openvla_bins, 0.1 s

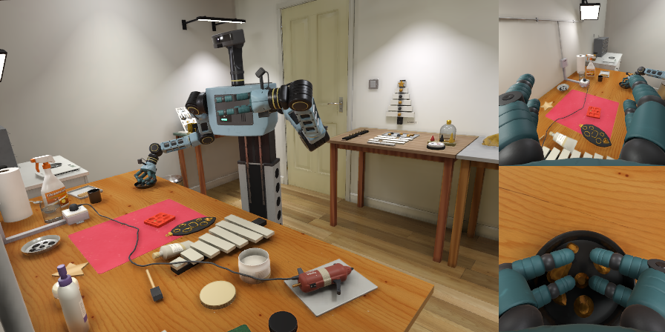R -599 108 1707, -25 92 -32, -88 -7 47, 15, tips 19 -15 109, 19 16 109, -19 16 109, -19 -16 109. L -62 -189 932, -93 4 36, 34 -27 90, 112, tips 19 66 131, 19 -66 131, -19 -66 131, -19 66 131. Base. Camera 568, -7 -95 -29

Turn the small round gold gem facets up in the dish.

128 128 128 128 128 128 33 128 128 128 128 128 128 128 128 128 128 128 128 128 128 128 128 128 128 255 128 128 128 128 128 128 128 128 128 128 128 128 128 128 128
